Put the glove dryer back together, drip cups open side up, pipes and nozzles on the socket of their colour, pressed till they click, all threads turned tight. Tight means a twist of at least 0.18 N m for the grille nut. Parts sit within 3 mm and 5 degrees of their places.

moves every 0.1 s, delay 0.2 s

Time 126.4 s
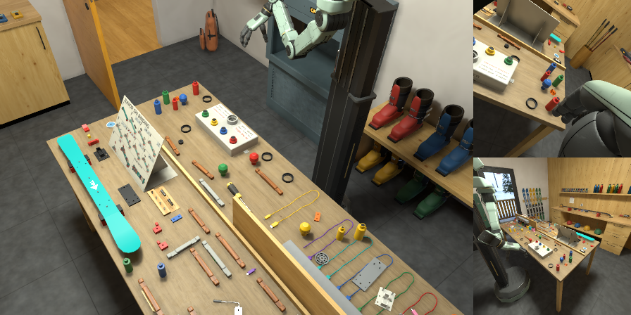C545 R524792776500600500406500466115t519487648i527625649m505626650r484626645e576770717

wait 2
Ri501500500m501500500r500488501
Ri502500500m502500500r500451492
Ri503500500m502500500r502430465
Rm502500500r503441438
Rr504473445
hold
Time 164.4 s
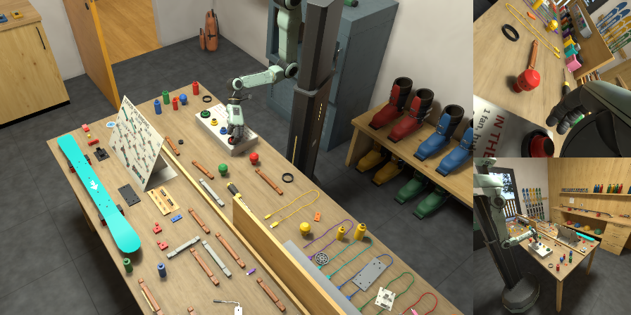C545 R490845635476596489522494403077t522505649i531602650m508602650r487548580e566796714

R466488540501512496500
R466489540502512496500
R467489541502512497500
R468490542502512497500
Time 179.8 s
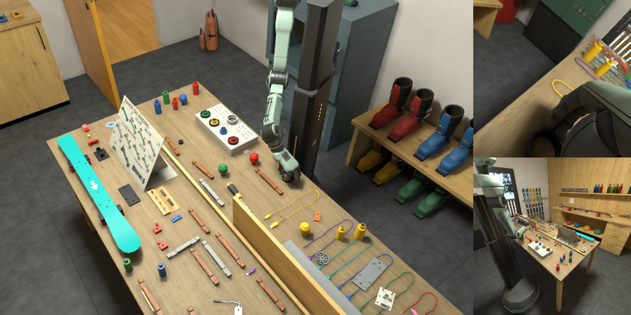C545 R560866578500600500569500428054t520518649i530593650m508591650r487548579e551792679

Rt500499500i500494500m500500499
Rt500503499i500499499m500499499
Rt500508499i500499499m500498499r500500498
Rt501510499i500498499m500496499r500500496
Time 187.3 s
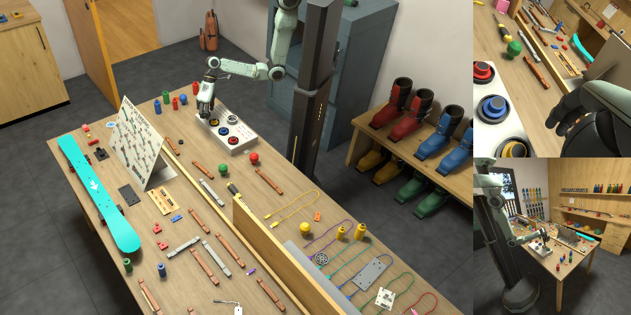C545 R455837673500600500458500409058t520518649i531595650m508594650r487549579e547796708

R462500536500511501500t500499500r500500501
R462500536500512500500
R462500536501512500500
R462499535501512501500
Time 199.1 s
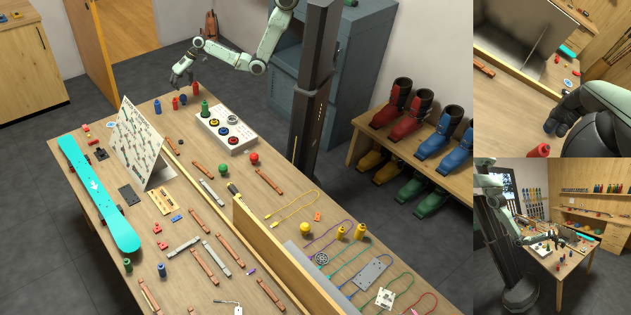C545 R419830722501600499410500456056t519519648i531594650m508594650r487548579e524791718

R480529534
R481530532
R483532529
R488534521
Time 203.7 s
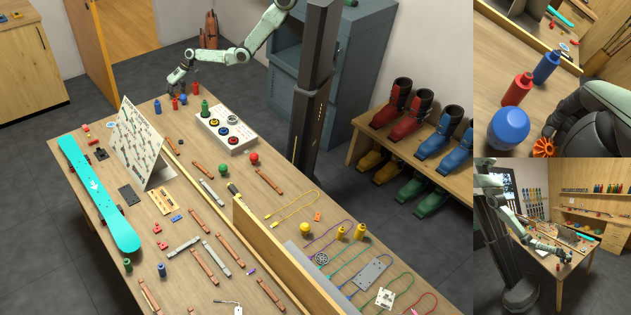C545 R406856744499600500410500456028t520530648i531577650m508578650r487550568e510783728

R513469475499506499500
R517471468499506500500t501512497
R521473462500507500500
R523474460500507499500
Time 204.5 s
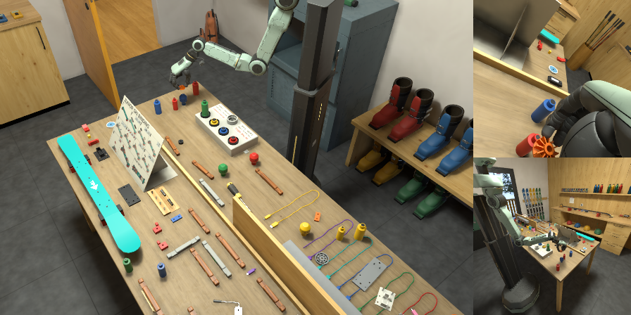C545 R421828719499600501404499473027t520531648i531577650m508577650r487552567e532793713

R534485461500506500500
R536488463499506499500
R538492465499506499500
R539495465499506499500
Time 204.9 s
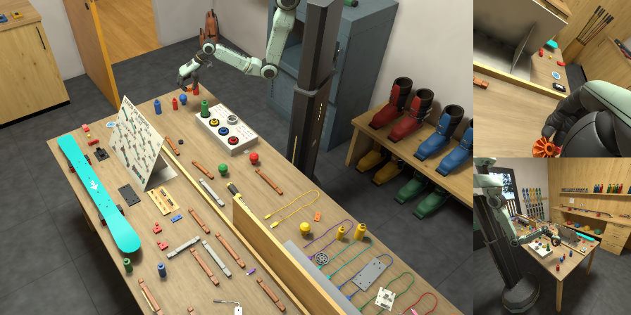C545 R437820699499600500401499485027t520531648i531577650m508577650r487552567e546796709

R541498467499506499500
R542500469500505499500
R543502470500504499500
R544506472
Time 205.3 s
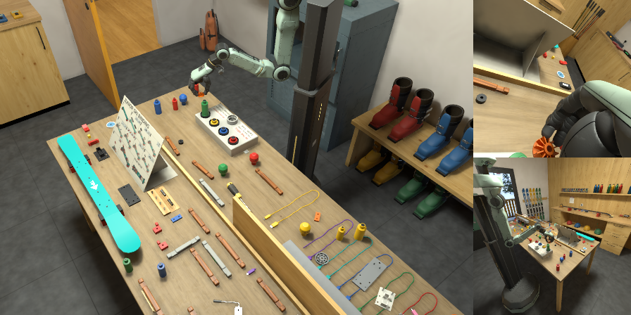C545 R453819686499600500400499494027t520531648i531577650m508577650r487552567e562796710

R545510476
R545515482499498499500
R545522488499496499500
R542527494499493500500
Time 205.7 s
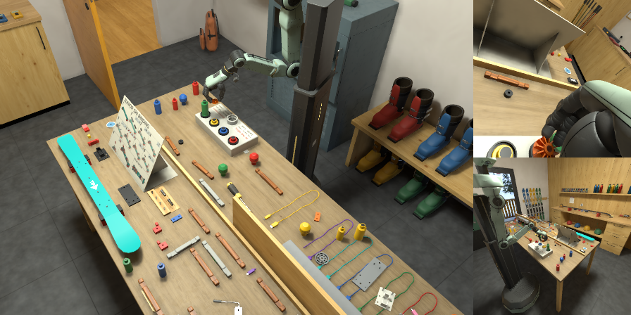C545 R472822674499600501400499496027t520531648i531577650m508577650r487552567e576794720

R536530497499492500500
R522529499499495499500m500493498
R509524500
R502513500
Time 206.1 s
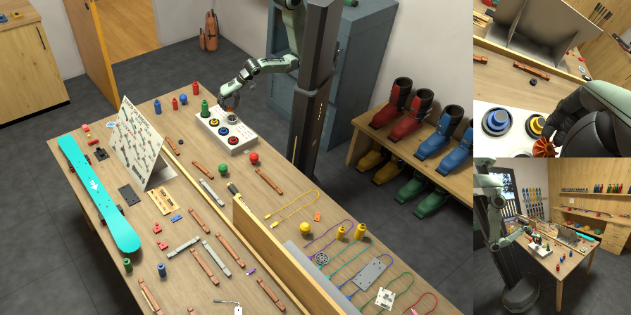C545 R490834672499600500401499487027t520531648i531577650m508577650r487552567e587789733

hold
hold
hold
hold
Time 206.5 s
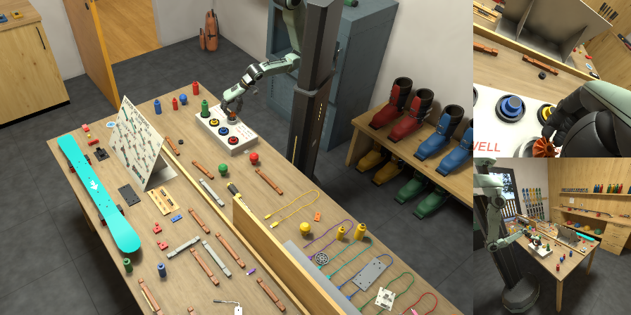C545 R491839672500600500401500486027t520531648i531577650m508577650r487552567e588788733

hold
hold
hold
R499501500501499501500
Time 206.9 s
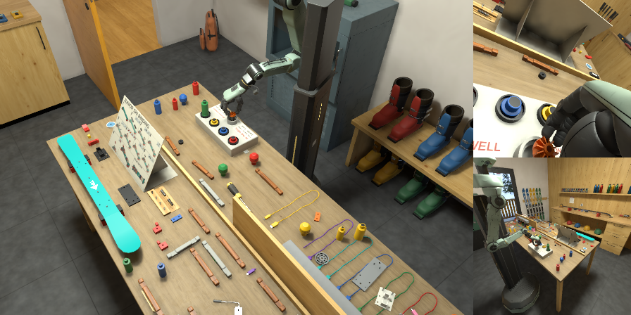C545 R491839672500600499401500486027t520531648i531577650m508577650r487552567e588788733

R499504500
R500508500
R500509500
R500508500
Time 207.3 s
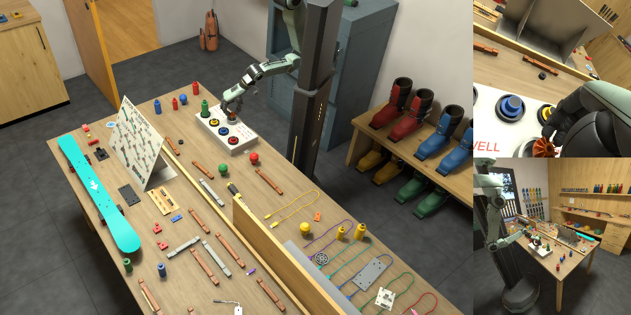C545 R490840672499600500401499486027t520531648i531577650m508577650r487552567e588788733

R500508500
R500508500
R500507500
hold
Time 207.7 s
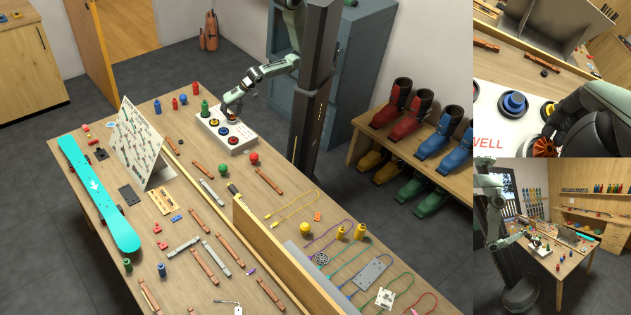C545 R490843672499600500401499486027t520530648i531577649m508577650r487552567e588788733

hold
hold
Rt501506499i500498499m500497498
Rt500499500i500499500m500499500
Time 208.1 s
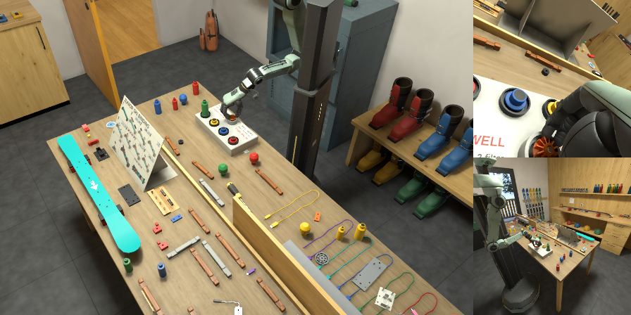C545 R490845672499600500401499486027t520530648i531577649m508577650r487552567e588788733

R500500500i500501500m500501500
hold
Rt500500499i500501500m500501500
Rt500499500i500501500m500501500
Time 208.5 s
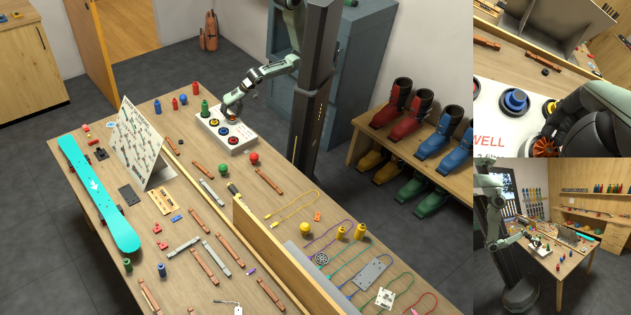C545 R490845672499600500401499486030t520528649i531578650m508578650r487552567e588788733

Rt500495500i499506500m500506500r500500501
Rt500493501i499510500m500512500r500498505
Rt500495500m500509500r500497508
Rt500499500i500504500m500504500r500497508
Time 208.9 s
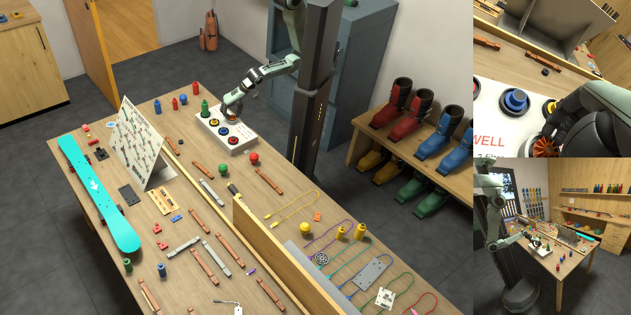C545 R490845672499600500401499486037t519526648i531582650m508582650r487552568e588788733

Rt500502500r500499506
Rr500500504
Rr500500503
hold
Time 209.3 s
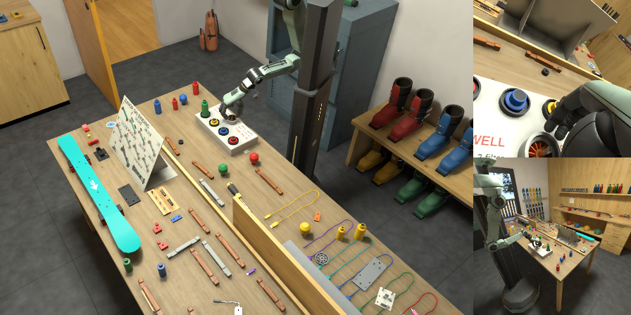C545 R490845672499600500401499486046t520524649i530588650m508588650r487548577e588788733

hold
R500489500
R497479498t500498500i500502500m500502500
R482481488t500494500i500505500m500505500
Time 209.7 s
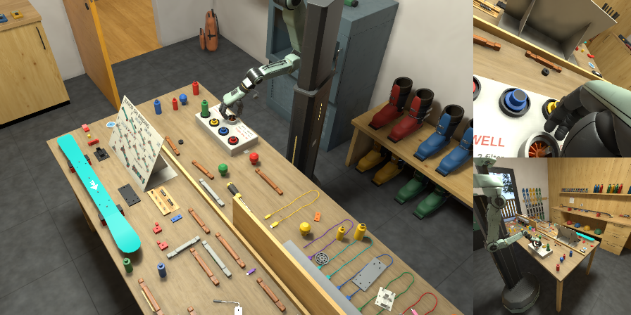C545 R490843672499600500401499486045t520524649i530588650m508588650r487548579e588788733

R466490478i500505500m500505500
R457496473
R454498472
R452499478
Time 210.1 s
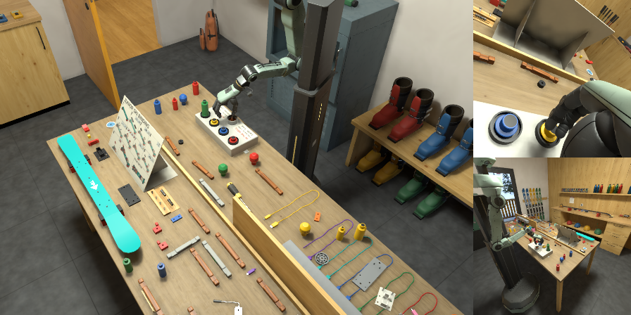C545 R478838664499600500401499486055t519519649i531593650m508593650r487548579e576794723

R451499486
R450498498
R449498510
R452499521
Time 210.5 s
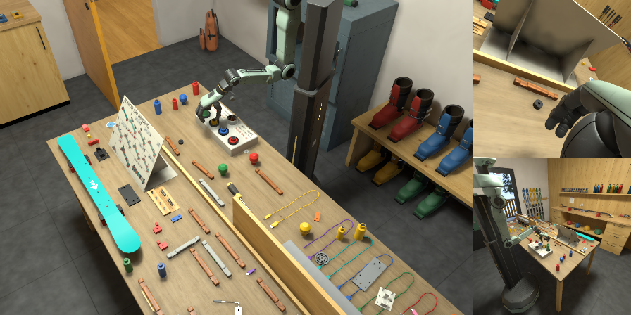C545 R456837657500600501401500485056t519519649i531593650m508594650r487548579e557796709

R456500529
R458499532
R458499533
R457499533
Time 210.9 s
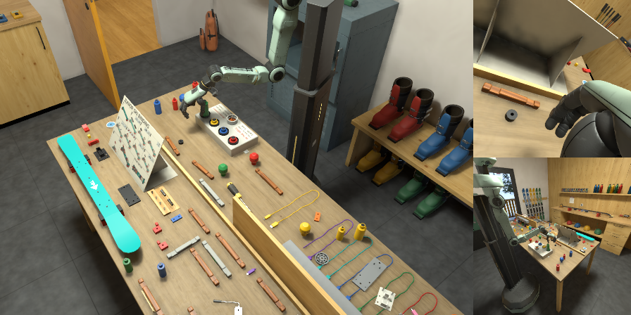C545 R435837669500600500401500485056t519519649i531593650m508594650r487548579e544796705

R457499533500501500500
R458500533
R459500532
R458499532
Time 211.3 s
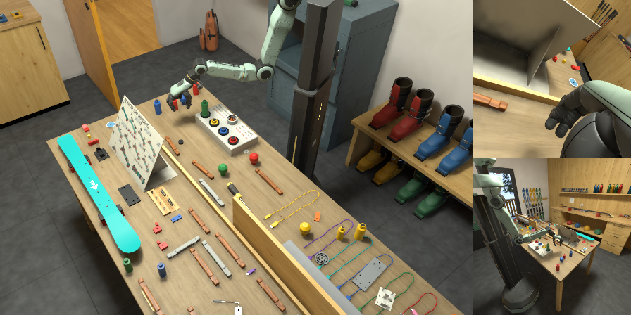C545 R416837684501600500401501486056t519519649i531593650m508594650r487548579e529793705

R458498532
R458499532
R458499532
R459500531
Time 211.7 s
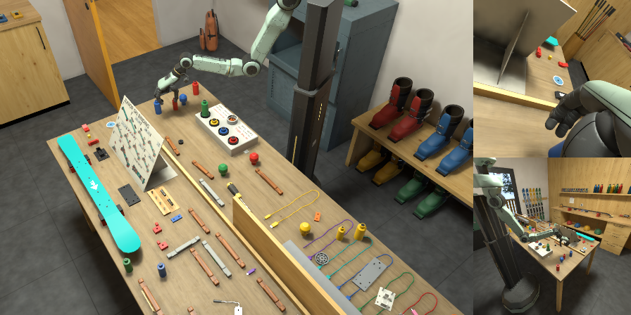C545 R397836698501600500401501486056t519519649i531593650m508594650r487548579e511786708

R462502529
R476510519
R490517508
R499514501
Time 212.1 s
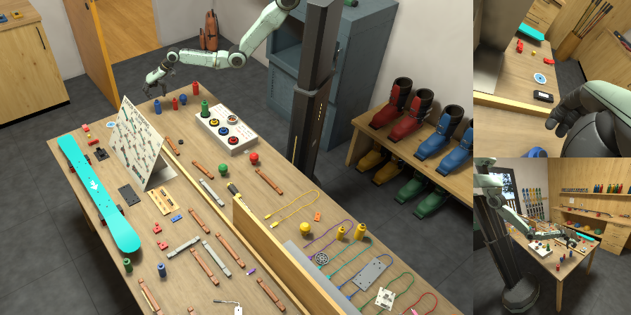C545 R381838710501600500401501486056t519519649i531593650m508594650r487548579e496776713

hold
hold
hold
hold
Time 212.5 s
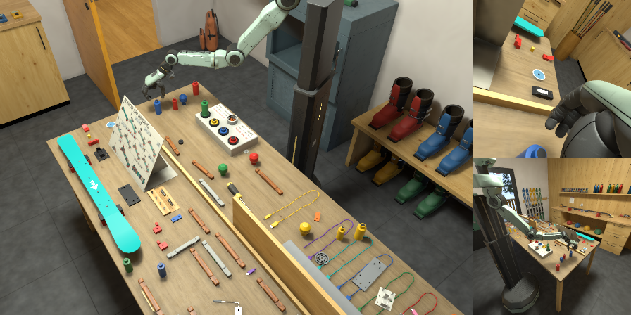C545 R381841711500600500401500486056t519519649i531593650m508594650r487548579e496776713

R500507500
R500515500t500504500i500499500m500498500
R500521500t500507500i500495500m500495500
R500524500m500495500
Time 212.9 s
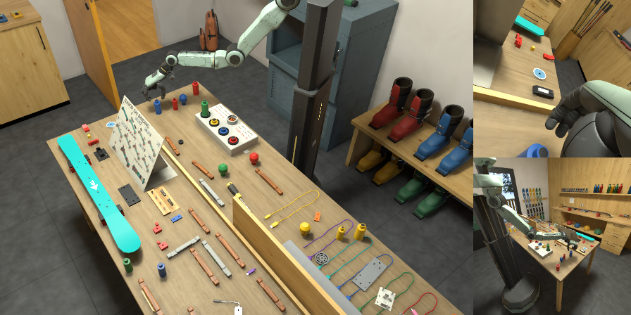C545 R381846711500600500401500486053t520520649i531593650m508592650r487548579e495776713

R500522500t500505500i500496500m500495500
R501517500t500504500i500496500m500495500
R501509500i500496500m500495500
Rt500504500i500496500m500495500
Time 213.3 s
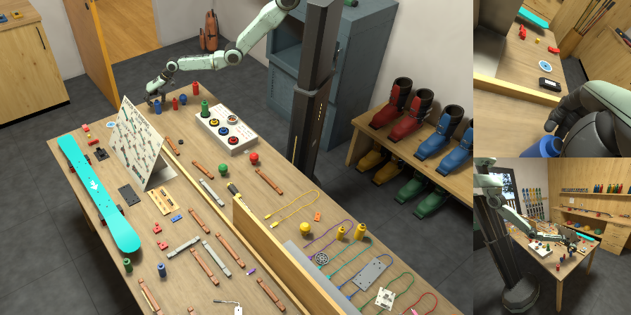C545 R381854711500600500401500486041t520526649i531588650m508587650r487548579e493774714

Rt500504500i500496500m500495500
Rt500504500i500496500m500495500
Rt500499500i500496500m500499500
Ri500496500
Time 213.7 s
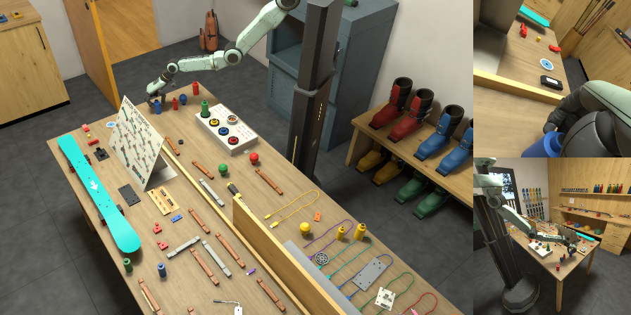C545 R381855711500600500401500486033t520529649i530582650m508581650r487548579e493774714

Ri500496500
Rt500503499i500501500m500498499
Rt500508499i500499500m500496499r500500499
Rt500510498i500498499r500500496
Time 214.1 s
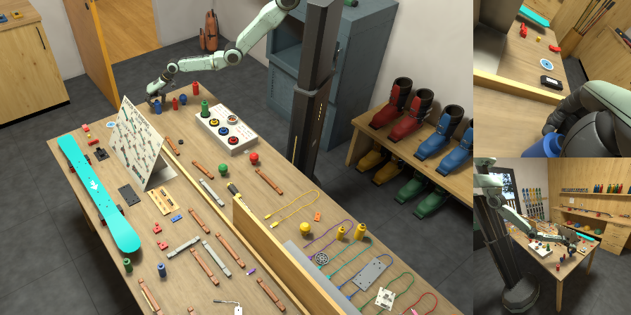C545 R381855711500600500401500486033t520528649i531580650m508581650r487548579e493774713

Ri500496499m500496499
Rt500509498i499496499m500495498r500500496
R500498500r500500497
R500489500t501509498r500500497
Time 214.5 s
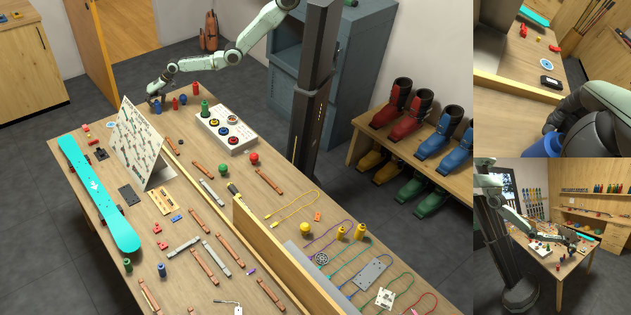C545 R381855711500600500401500486031t520530648i531580650m508581650r487548575e493774713

R501479499r500501497
R507472494m500495498r500501497
R513468488t500510498i500495499m500494498r500501497
R520470480t500511498r500501497
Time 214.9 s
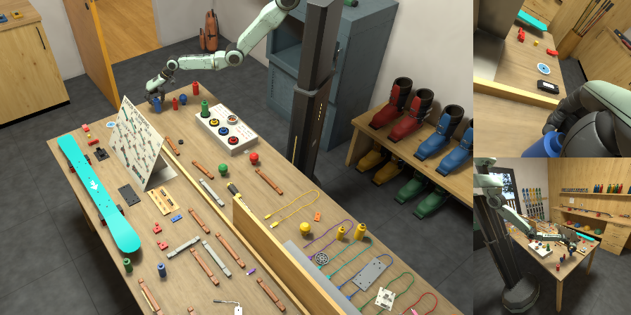C545 R382847710500600500401500486031t520530648i530580650m508580650r487549571e497777713

R528477473t501512498i499494499m500493498
R533481467r500501498
R535482466r500502499
R536483466
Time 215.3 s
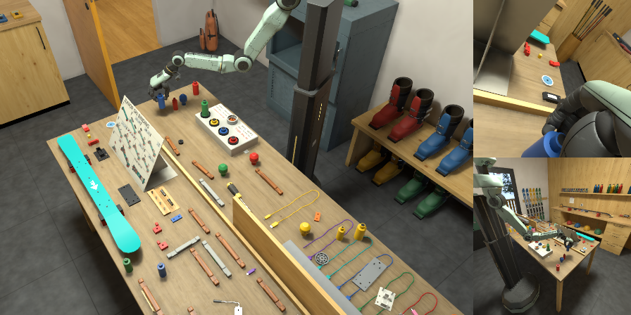C545 R394835698499600500401499486030t520530649i531580650m508580650r487550568e509785708

R535484466
R535484466
R536485467
R538487468
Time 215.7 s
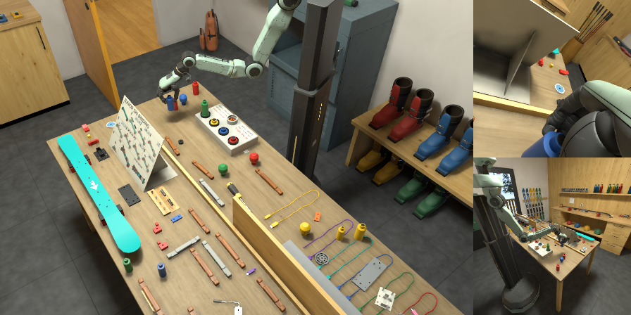C545 R409827683499600500401499486030t520530649i530579650m508580650r487552568e522790704

R540489469
R542491471
R544494473
R546497475
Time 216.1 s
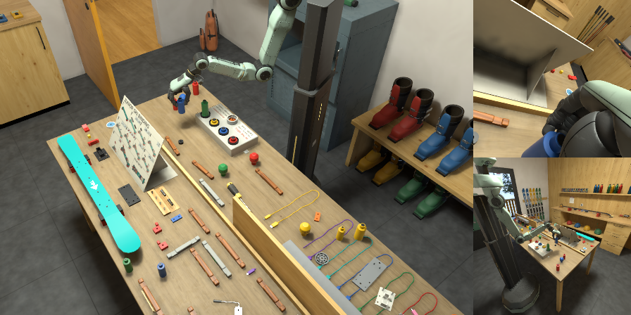C545 R427822669499600500401499486030t520530649i530579650m508580650r487552568e534794702

R547500478
R548503480
R548505482
R548507484
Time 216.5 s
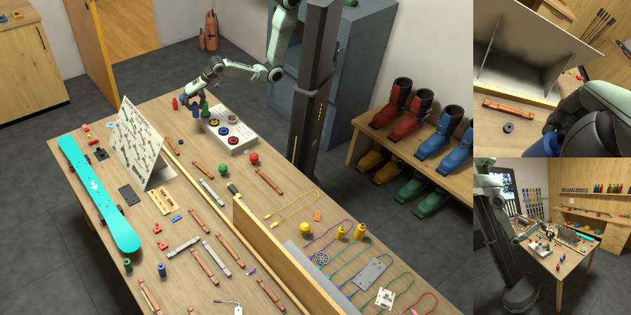C545 R448822659499600500401499486030t520530649i530579650m508580650r487552568e549796705

R549507485
R549508485
R547509486
R534513490
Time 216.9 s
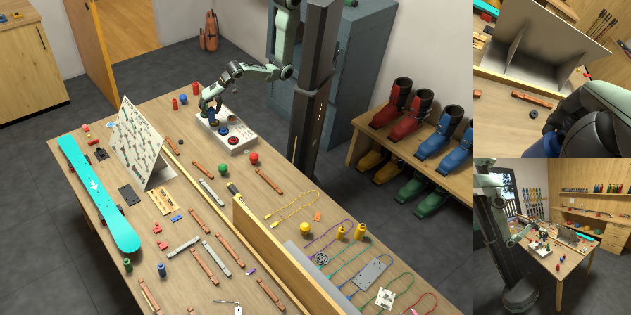C545 R469824652499600500401499486030t520530649i530579650m508580650r487552568e561796713

R516519495
R505517498
R501508499
hold
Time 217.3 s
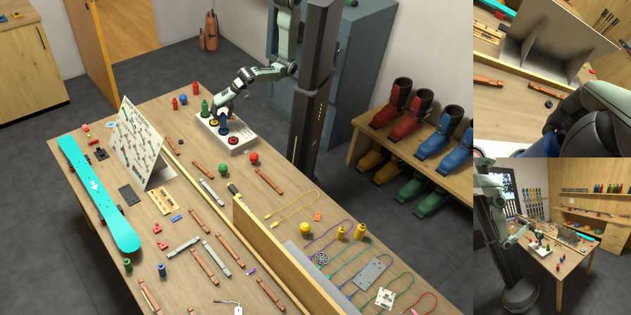C545 R479831649500600500401500486030t520530649i530579650m508580650r487552568e565796718

Rt500512497
hold
hold
hold
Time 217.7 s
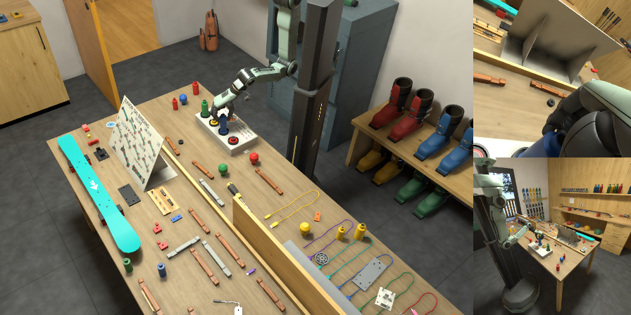C545 R479831649500600500401500486030t520530649i530579650m508580650r487552568e565796718

R499500500t501523494i499490497m499489496r500499501
R499501501t503537487i498482494m499482493
R500504501t504542483i498480492m499479491
R500506500t504542483i497479493m499478491r500500499
R500506500t504542483i497479493
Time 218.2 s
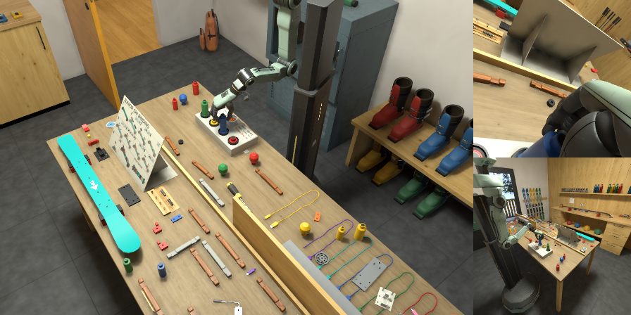C545 R479832649500600500401500486028t520532648i531579650m508580650r487551569e566796718

R500506500
hold
hold
R500500500
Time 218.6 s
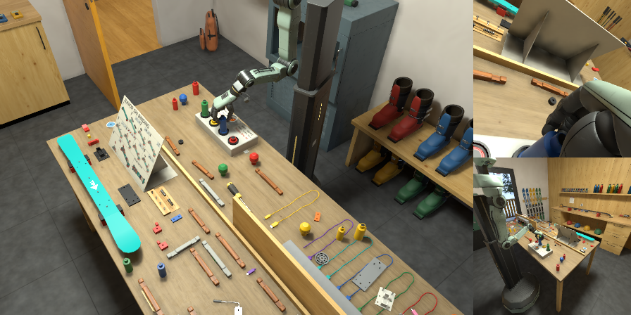C545 R479835649500600500401500486028t520532648i531579650m507580650r487551568e566795719

hold
R500501500
R500507500
R500513500
R500516500
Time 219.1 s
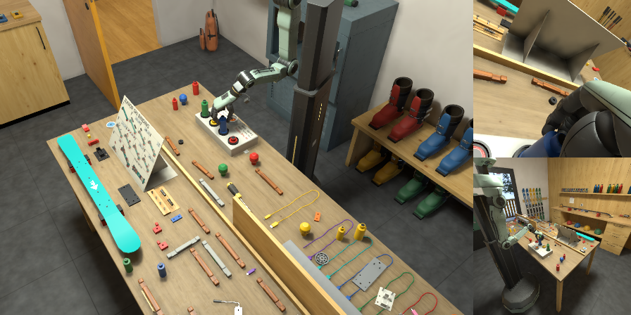C545 R479836649500600500401500486028t520532648i531579650m507579650r487551568e566795719

R500518500
R500519501
R499517500
R499513500
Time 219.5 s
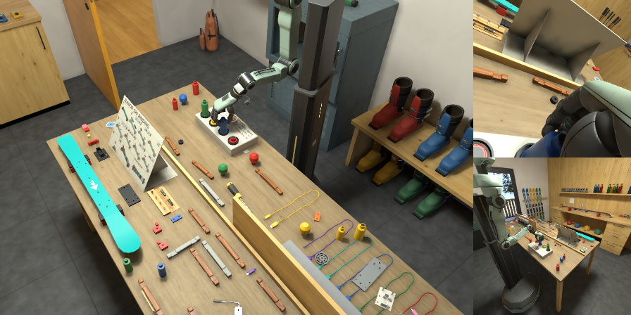C545 R479837649499600499401499486027t519531648i531577649m507579649r487551568e566795719

R499507500
R499502500
R499498500
R500497500
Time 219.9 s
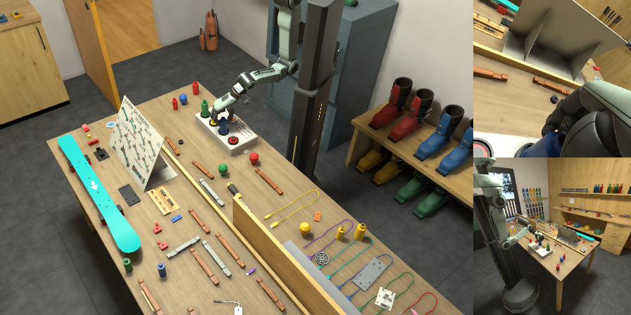C545 R479837649500600500401500486028t519531648i531577649m507579649r487551568e566796719

Rt505544482i497481493
hold
hold
R499499500t502523494i498490497m500489496
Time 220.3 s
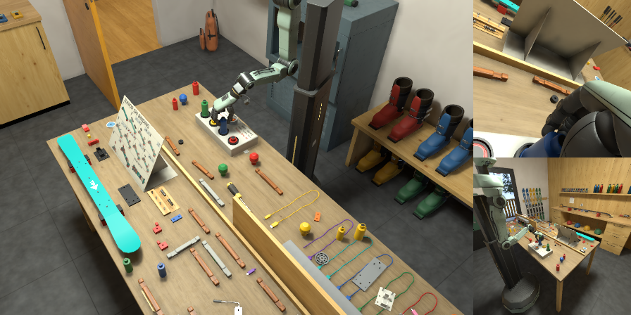C545 R479837649500600500401500486028t519531648i531577649m507579650r487551568e566795719

Rt500499500i500499500m500499500
Ri500501500m500501500
hold
Rt500501500i500501500m500501500
Rt500500499i500501500m500501500
Rt500497499i500505500m500505500r500500501
Rt500494499i500509500m500509500r500498506
Rt500492500i500510500m501509500r500497508
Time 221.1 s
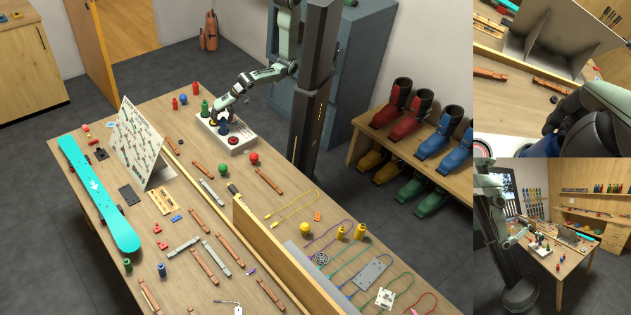C545 R479837649500600500401500486034t519527649i531580650m507581650r487551568e566795719

Rt500496501r500498508
Rr500499506
Rr500500504
R500499500t500501500
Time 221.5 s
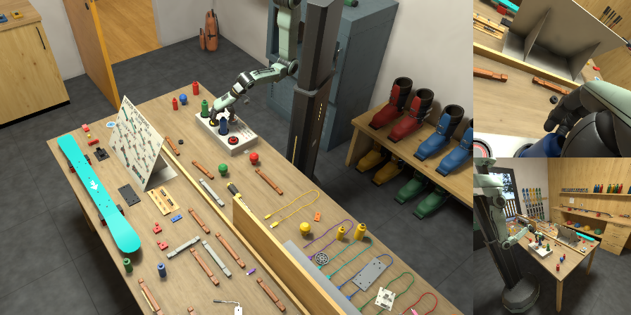C545 R479837649500600500401500486051t519520649i531590650m508590650r487548576e566795719

R500489500
R499477501
R496468505
R490466512t500499500i500502500m500502500
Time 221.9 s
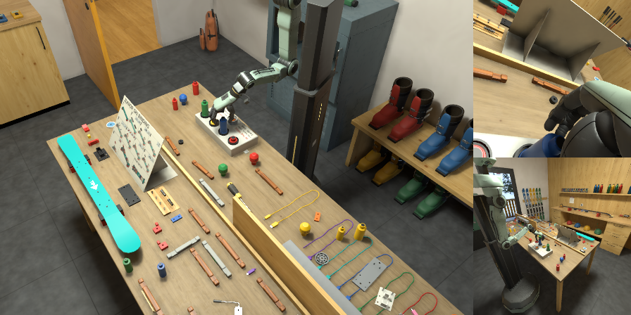C545 R479833649500600500401500486050t519521649i531590650m508591650r487548579e566796718

R480475523t500497500i500503500m500503500
R472487533
R468493538
R467493539
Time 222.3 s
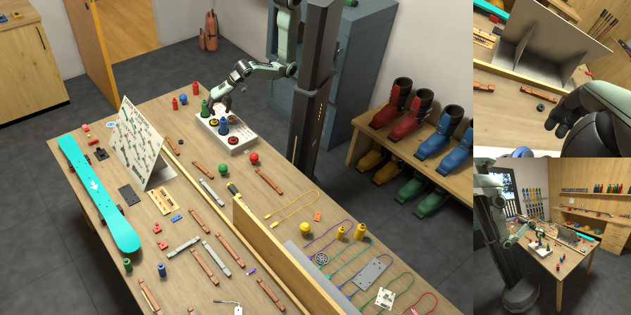C545 R470820659500600500401500486055t519519649i531593650m508593650r487548579e564796714

R468493539
R468494540
R469497543
R471499545
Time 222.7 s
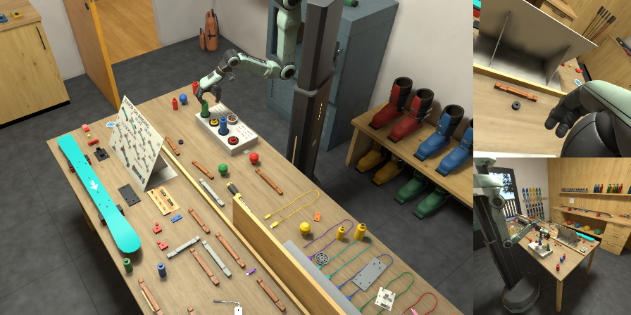C545 R456817677500600499401500486056t519519649i531593650m508594650r487548579e559796710

R474501547
R477504548
R480507549
R483510549
